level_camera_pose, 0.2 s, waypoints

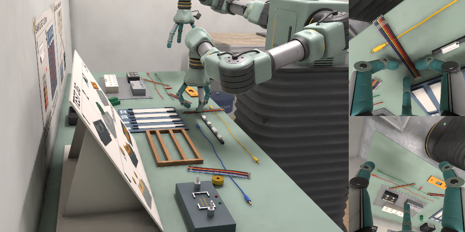R 47 277 1699, 0 100 0, 21 0 -98, 142, tips 0 -82 147, 71 41 147, -71 41 147. L 89 435 1262, 0 100 0, 23 0 -97, 38, tips 0 28 133, 23 -13 133, -23 -13 133. Base. Camera 446, 1 35 94, 100 -3 0
R512569675500600500521500402142t500500500i500500500m500500500 L522609565500600500523500403038t500500500i500500500m500500500 B500500500

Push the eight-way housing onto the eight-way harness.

L523610565500600498523498403038t500501500i499500500m500499500
